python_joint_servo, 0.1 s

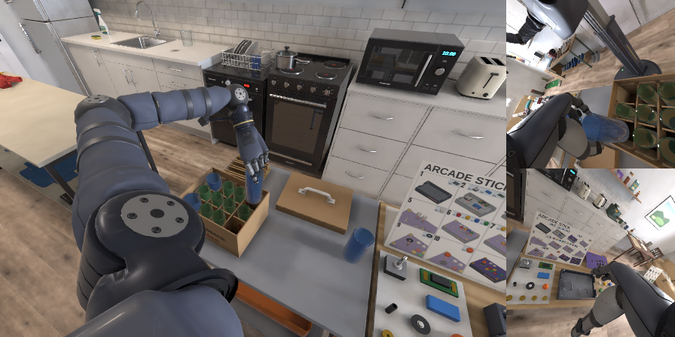R joints 109 57 -68 122 -95 101 -118, 451 -217 1270, 0 0 -100, 100 0 0, 96, tips 15 -12 123, 21 106 124, 4 106 125, -13 107 122, -28 104 102. L joints 60 92 -66 95 129 -87 -116, 374 451 1031, 19 -8 -98, 38 93 0, 33, tips 15 -14 124, 15 -79 125, 6 -45 63, -10 -42 56, -22 -42 51. Torso joints 756. Base. Head 54 42. Camera 99 68 1474, 43 60 -67, 81 -58 0
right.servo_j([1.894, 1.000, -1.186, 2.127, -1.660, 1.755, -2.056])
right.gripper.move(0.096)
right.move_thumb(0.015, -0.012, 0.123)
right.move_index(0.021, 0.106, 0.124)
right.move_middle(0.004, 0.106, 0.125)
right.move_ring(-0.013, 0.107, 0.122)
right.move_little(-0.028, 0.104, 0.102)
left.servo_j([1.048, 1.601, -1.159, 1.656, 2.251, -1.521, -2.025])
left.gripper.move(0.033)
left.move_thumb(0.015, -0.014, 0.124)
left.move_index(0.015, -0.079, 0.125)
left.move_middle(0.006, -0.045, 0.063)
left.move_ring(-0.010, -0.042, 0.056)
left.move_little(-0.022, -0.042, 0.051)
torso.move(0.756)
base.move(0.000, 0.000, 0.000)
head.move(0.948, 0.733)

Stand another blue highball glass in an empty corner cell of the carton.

right.servo_j([1.894, 1.001, -1.185, 2.128, -1.659, 1.755, -2.056])
left.servo_j([1.003, 1.589, -1.194, 1.645, 2.243, -1.458, -2.074])
left.gripper.move(0.018)
left.move_thumb(0.016, -0.033, 0.122)
left.move_index(0.016, -0.062, 0.123)
left.move_ring(-0.011, -0.042, 0.056)
left.move_little(-0.021, -0.041, 0.051)
head.move(0.946, 0.733)
